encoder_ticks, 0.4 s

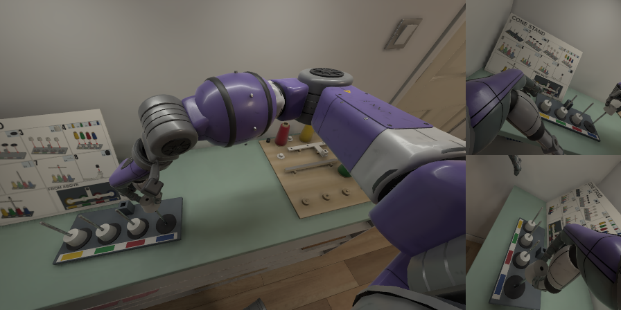R joints 113 33 -87 123 64 -62 39, 417 49 162, -1 1 -100, 55 84 0, 17, tips 15 24 124, 15 67 126, 6 45 63, -10 43 56. L joints 136 120 -119 104 146 -56 -15, 336 395 176, 6 -86 -50, -100 -7 0, 96, tips 15 12 123, 21 -106 124, 4 -106 125, -13 -107 122. Torso joints 409. Base. Head -29 46. Camera 164 -39 490, 61 -34 -72, -48 -87 0
3331,2419,1053,3452,2779,1348,2497,17,15,24,124,15,67,126,6,45,63,-10,43,56,3597,3409,695,3236,3714,1416,1873,96,15,12,123,21,-106,124,4,-106,125,-13,-107,122,409,0,0,2048,1718,2569

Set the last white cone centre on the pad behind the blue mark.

3249,2457,1062,3374,2896,1459,2388,1,16,36,122,17,54,123,6,44,63,-10,43,56,3597,3409,696,3235,3714,1415,1873,96,15,12,123,21,-106,124,4,-106,125,-13,-107,122,409,0,0,2048,1720,2569
